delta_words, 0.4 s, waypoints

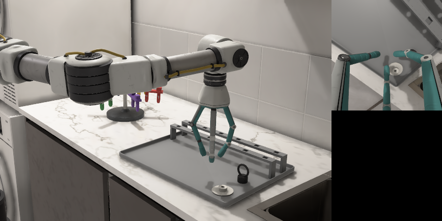R 130 510 1173, 0 100 1, 80 1 -60, 38, tips 0 -25 200, 22 13 200, -22 13 200. Base. Camera 588, 0 31 95, 100 0 0

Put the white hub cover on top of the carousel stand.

R right 22 down 31 near 74 tipnear 1 cw 3 open 1t500500500i500500500m500500500 B500500500
